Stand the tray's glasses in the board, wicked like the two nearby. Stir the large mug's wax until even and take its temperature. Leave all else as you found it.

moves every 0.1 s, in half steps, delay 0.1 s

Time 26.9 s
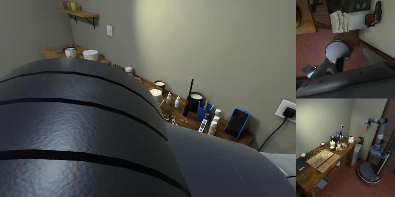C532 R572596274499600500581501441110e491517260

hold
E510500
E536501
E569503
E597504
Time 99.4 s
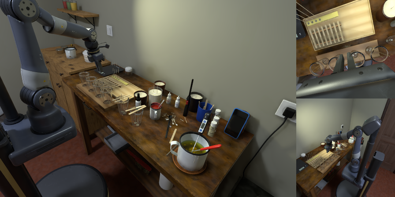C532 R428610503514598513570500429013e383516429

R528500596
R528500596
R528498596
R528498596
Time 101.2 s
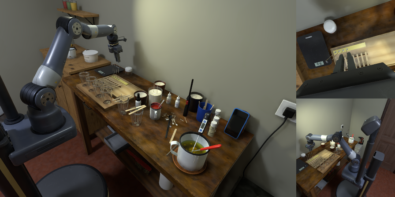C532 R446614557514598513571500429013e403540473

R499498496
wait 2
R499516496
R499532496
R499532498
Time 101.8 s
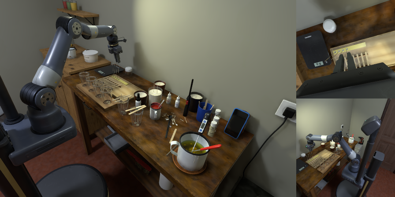C532 R446616556514598513571500429013e403540473

R499520498
R501510497
R501504497
hold
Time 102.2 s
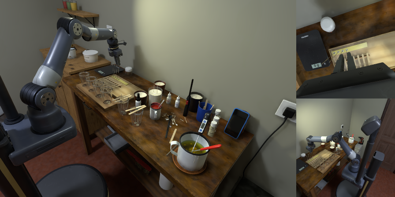C532 R446620556514598513571500429013e404541474

hold
R499498496502500499488
hold
hold
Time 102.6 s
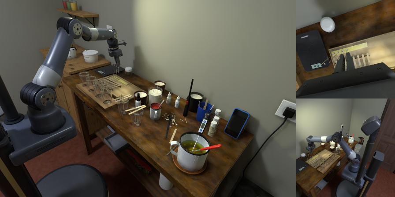C532 R446621556514598513571500429008e403540474

hold
hold
hold
R498472497
R495446489
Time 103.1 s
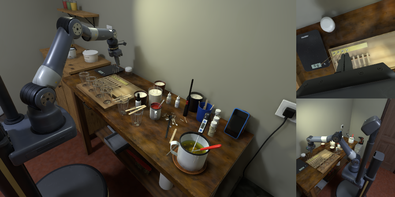C532 R446621556514598514571500429000e403540474

R479436466
R466442441
R456448426
R455456422
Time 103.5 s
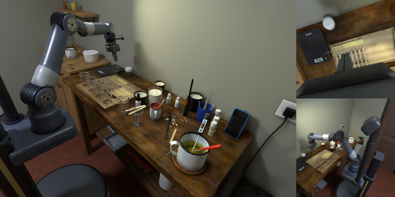C532 R442609550514598514571500429000e399533466

R453458419
R454460420
R454458420
R451460420
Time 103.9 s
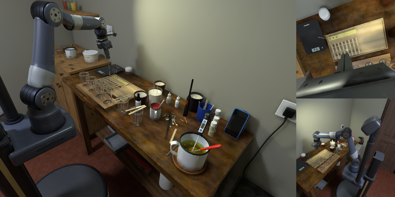C532 R432600533515598514571500429000e391522449

R448466419
R448472419
R446482419
R447492425
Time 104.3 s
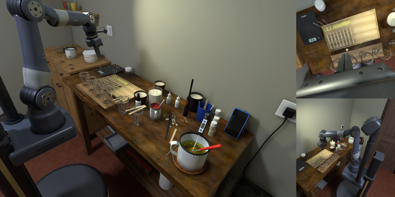C532 R421592516515598514571500429000e382516430

R456498438
R468498456
R483500478
R494500492
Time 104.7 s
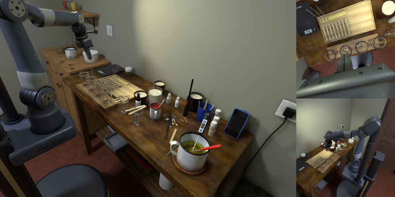C532 R412591503515598514571500429000e376515416

R502500499499500503500
hold
hold
hold
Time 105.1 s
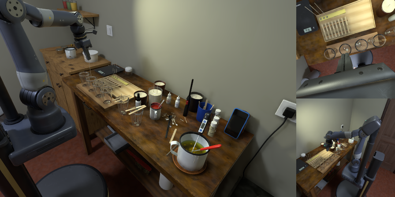C532 R411591502513598514571500429000e376515415

hold
hold
R501500502
hold
R502500499
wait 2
R502528499
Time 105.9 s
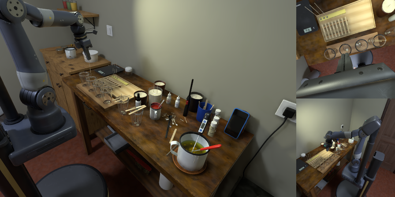C532 R411591502513598514571500429000e376515416

R502558499
R503582501
R503590501
R502584499
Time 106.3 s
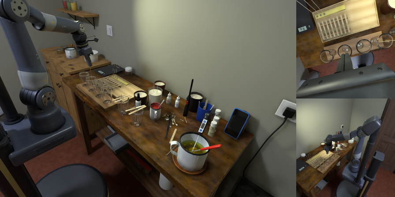C532 R411605502513598514571500429000e377515419

R499566498
R499544498
R502526499
R502512499
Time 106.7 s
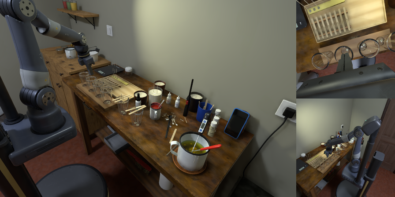C532 R411617502513598514570500429000e379515426

R502506499500500500512
hold
hold
hold
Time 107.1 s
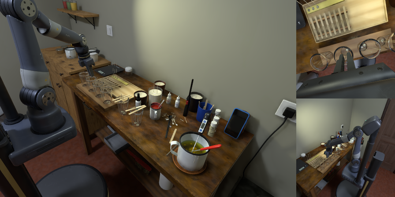C532 R411619502513598514570500429011e380515427

R499498498
hold
hold
hold
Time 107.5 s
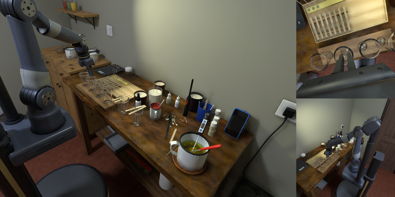C532 R411619502513598514570500429013e380515427

hold
R504470502
R508444512
R522452543
R538476578
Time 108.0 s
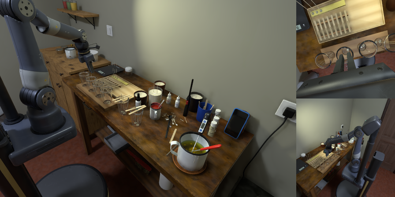C532 R412612504514598514571500429013e379515425

R548494598
R550498599
R548500598
R548500598
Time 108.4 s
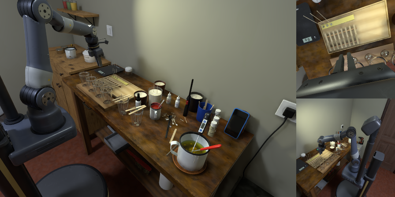C532 R422610525513598513571500429013e386519442

R548500598
R547500596
R552504595
R552508588
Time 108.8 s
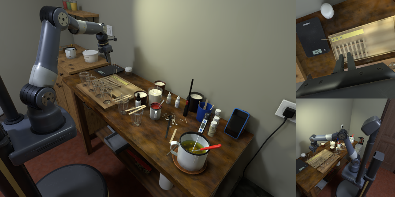C532 R432611547513598513570500429013e394528461

R548512571
R538512547
R522506522
hold
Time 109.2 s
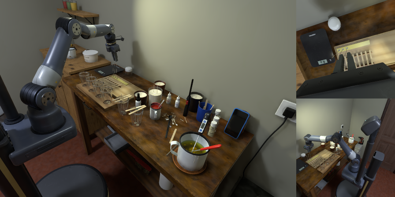C532 R441614560513598513571500429013e401541475

hold
hold
R501498497
hold
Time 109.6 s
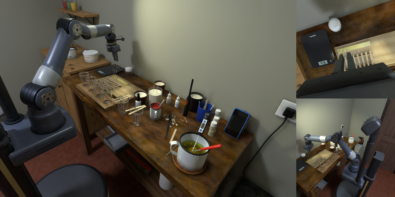C532 R442614561513598513571500429013e402542476

hold
R499496496
hold
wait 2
R499516496
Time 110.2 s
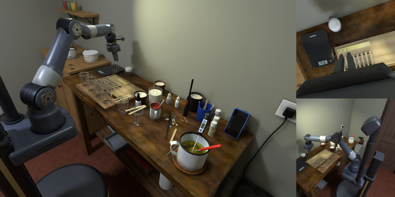C532 R442614561513598514571500429013e402542476

R499532496
R501532497
R501520497
R501508497
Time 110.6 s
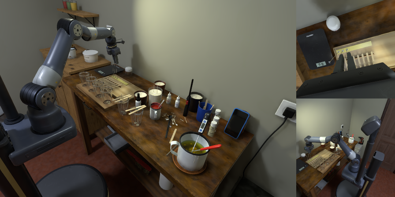C532 R442620561513598513571500429013e402542476

R499504496
hold
hold
R501498497500500500488
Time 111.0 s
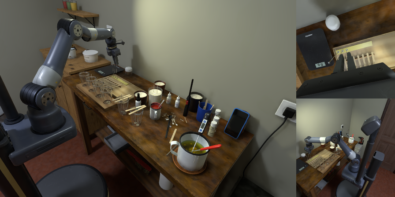C532 R442621561513598513570500429013e402543477

hold
hold
hold
hold
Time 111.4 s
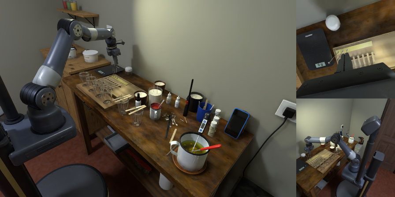C532 R442621561513598513570500429001e402543477

hold
R497472495
R494446487
R481436465
R467442443
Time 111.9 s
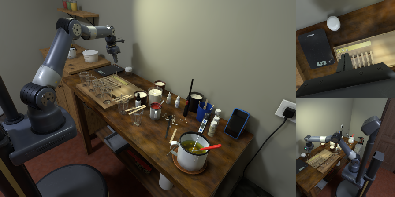C532 R441615560513598513571500429000e401541475

R457446428
R454454420
R453458416
R453458419500500500500
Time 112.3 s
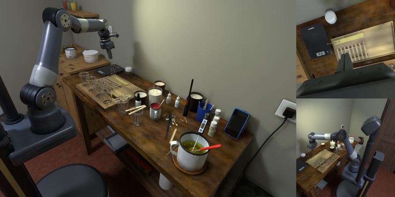C532 R433604546514598514570500429000e394528461

R453458419
R453460419
R453466419
R447472417
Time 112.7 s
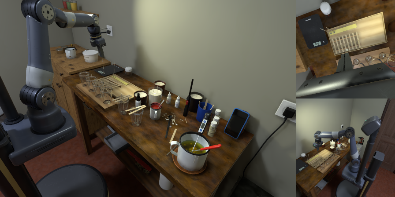C532 R423595529514598514570500429000e386519443

R446482419
R446492423
R456498438
R468498456
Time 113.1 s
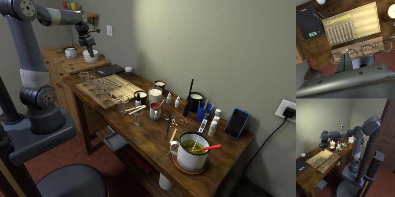C532 R411591512514598514570500429000e379515424

R484500477
hold
hold
hold
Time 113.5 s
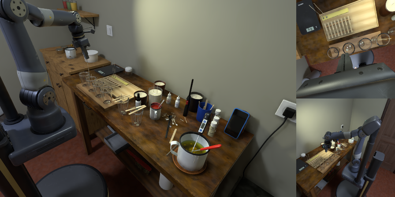C532 R407591506514598514570500429000e377515418

hold
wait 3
R500500500
hold
hold
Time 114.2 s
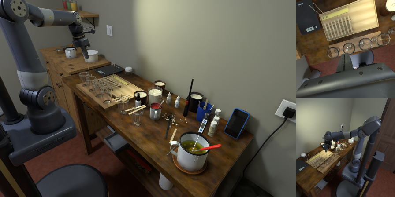C532 R407591506514598514570500429000e377515418

R502498499
R502514499
R502540499
R502568499
R501588502
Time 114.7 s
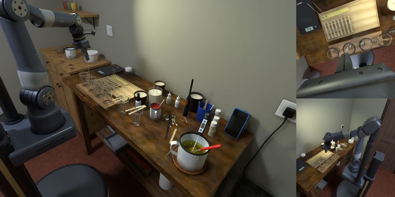C532 R407595506514598514570500429000e377515419

R500590500
R502576499
R501556497
R501534497
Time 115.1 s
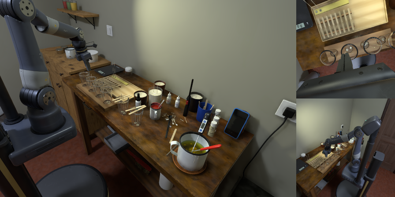C532 R407614506514598513570500429000e379515426

R501518497
R502508499
R500504500500500500512
hold
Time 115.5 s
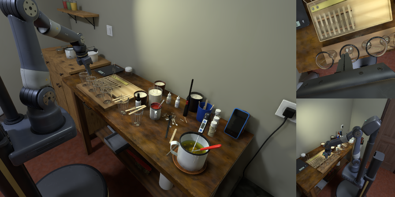C532 R407619506514598514570500429000e380516429

hold
hold
hold
hold
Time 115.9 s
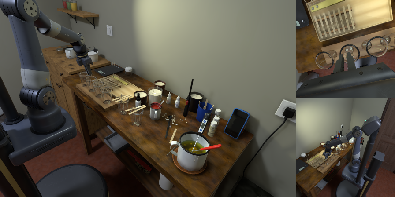C532 R407619506514598513570500429013e380516429

hold
hold
R504470502
R508444512
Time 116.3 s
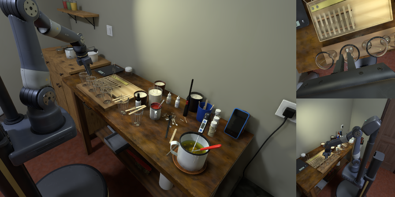C532 R407619506514598513570500429013e380516429

R522452543
R538476578
R548494598
R550498599
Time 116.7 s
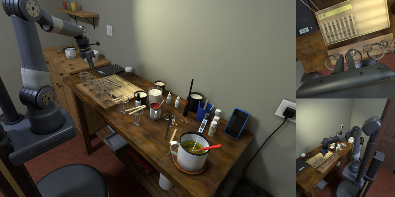C532 R411610516514598513570500429013e382517434

R548500598
R548500600
R547500599
R550500599
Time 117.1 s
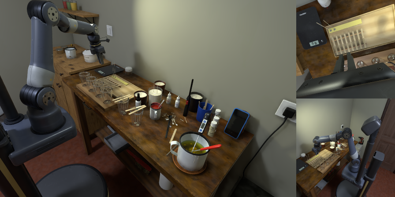C532 R422610538513598513570500429013e389524454

R550502596
R551506591
R546510568
R537512545
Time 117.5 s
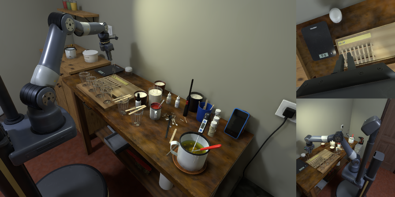C532 R432612559513598513570500429013e397537473

R523506523
hold
hold
R499498496
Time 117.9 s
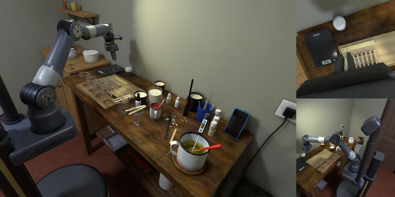C532 R438614566513598513571500429013e400544479

hold
hold
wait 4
R499496496
hold
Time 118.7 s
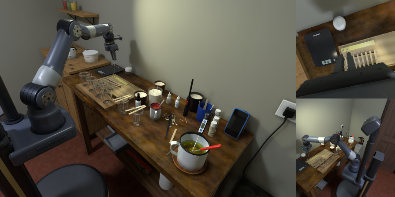C532 R438614566514598513570500429013e400544479

hold
hold
R501516497
R501532497
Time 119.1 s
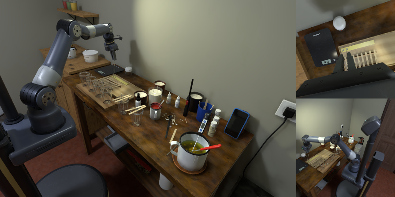C532 R437614566514598513570500429013e400544479

R499532496
R499518496
R501508497
R501504497
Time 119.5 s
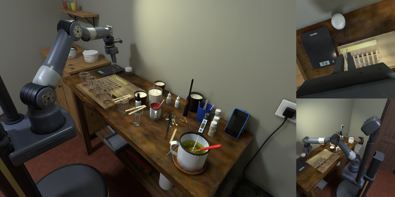C532 R437620565514598513570500429013e400544479

hold
hold
R501498497500500500488
hold
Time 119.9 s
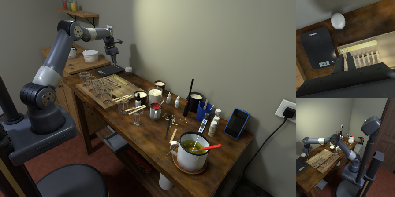C532 R438620565514598513570500429013e401545479

hold
R499498496
hold
hold
hold
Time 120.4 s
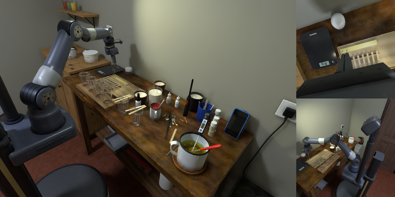C532 R438620565514598513570500429000e401545479

hold
R496468493
R490440485
R467430462
R446440440
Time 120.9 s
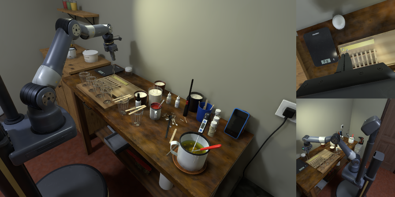C532 R436613563514598513570500429000e400542477

R432444427
R429448422
R431452421
R429454422
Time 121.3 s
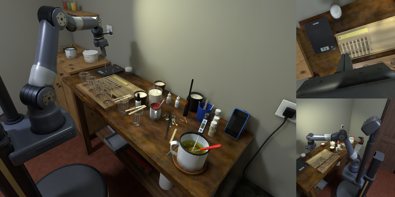C532 R423602550514598514571500429000e391529462

R429456422
R428462421
R427474419
R426486422
